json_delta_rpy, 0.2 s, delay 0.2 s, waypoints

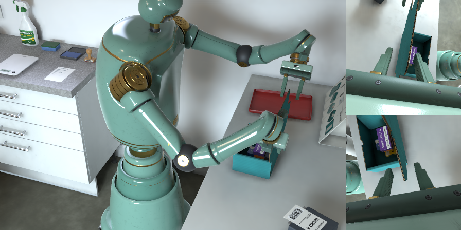R 561 -149 186, 3 57 -82, 99 -10 -3, 45. L 585 63 282, -7 -64 -77, -100 7 3, 45. Base. Camera 666 -1429 1153, -29 78 -55, 94 33 -2

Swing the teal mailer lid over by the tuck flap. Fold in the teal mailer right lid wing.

{"right": {"position": {"x": 1.0, "y": 0.9, "z": -0.8}, "rotation": {"roll": 0.0, "pitch": -0.2, "yaw": -0.2}, "grip": 0.04}, "left": {"position": {"x": -0.2, "y": -1.4, "z": -1.5}, "rotation": {"roll": 0.0, "pitch": -0.1, "yaw": 0.1}, "grip": 0.04}, "base": {"forward": 0.3, "left": 0.1, "turn_left": 0.0}}
